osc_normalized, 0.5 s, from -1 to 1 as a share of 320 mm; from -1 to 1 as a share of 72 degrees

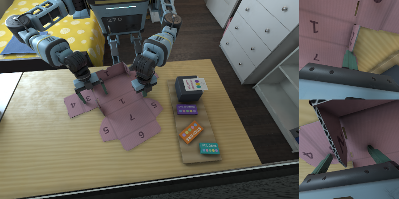R 608 -219 17, 31 11 -94, -32 95 0, 109. L 662 43 44, 0 0 -100, -33 94 0, 0. Base. Camera 1057 -25 653, -50 12 -86, 21 98 2

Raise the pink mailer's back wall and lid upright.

[0.000, 0.000, 0.000, 0.000, 0.000, 0.000, -0.99, -0.071, -0.024, 0.080, 0.026, -0.076, -0.004, 1.00, 0.000, 0.000, 0.000]
